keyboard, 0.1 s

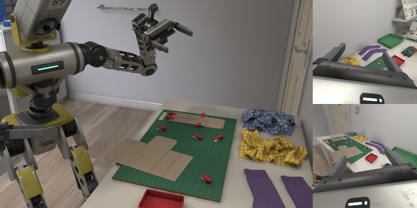R -303 372 691, 93 13 34, 36 -36 -86, 110. L 76 220 1083, 65 18 -74, -74 38 -56, 110. Base. Camera 638, 0 39 92, 100 0 0

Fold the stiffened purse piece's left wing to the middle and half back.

R> d4 f9 w12 i6 e2 j3 x12 L> d1 f20 s3 i3 e3 j3
